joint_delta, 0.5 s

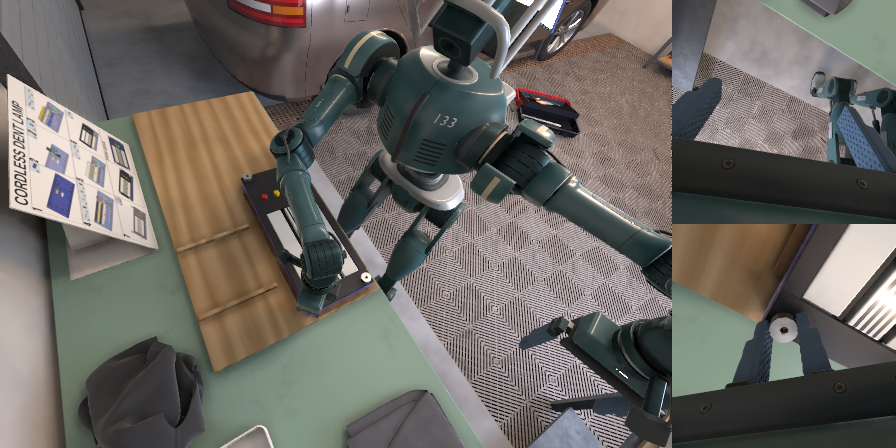R joints 74 -9 -74 58 -114 97 125, 494 99 883, 0 0 -100, -88 -47 0, 24. L joints 138 84 -111 99 99 -116 16, 352 480 1101, 0 0 -100, 0 -100 0, 110. Torso joints 366. Base. Camera 694 254 1564, -47 -33 -82, -71 69 12

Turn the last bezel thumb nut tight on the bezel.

R500499501499499500509511 B500500500
